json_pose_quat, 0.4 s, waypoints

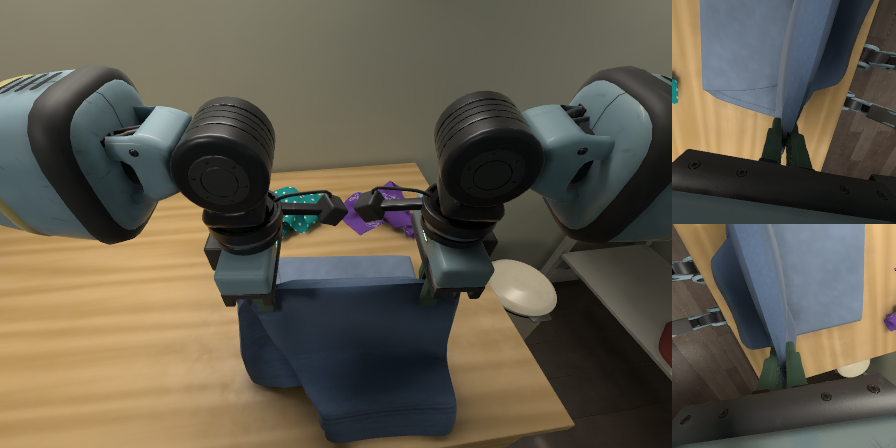R 433 -116 956, 4 0 -100, 100 2 4, 7. L 426 87 953, 3 1 -100, -100 -3 -3, 8. Base. Head 0 43. Camera 207 0 1286, 73 0 -68, 0 -100 0
{"right": {"position": [0.433, -0.116, 0.956], "rotation": [0.012, 0.699, 0.715, 0.013], "gripper": 0.007}, "left": {"position": [0.426, 0.087, 0.953], "rotation": [0.012, -0.719, 0.695, -0.006], "gripper": 0.008}, "base": [0.000, 0.000, 0.000], "head": [0.000, 0.751]}

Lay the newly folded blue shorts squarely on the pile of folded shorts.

{"right": {"position": [0.549, -0.114, 0.877], "rotation": [-0.133, 0.688, 0.700, -0.138], "gripper": 0.004}, "left": {"position": [0.542, 0.091, 0.875], "rotation": [-0.134, -0.705, 0.684, 0.134], "gripper": 0.004}}
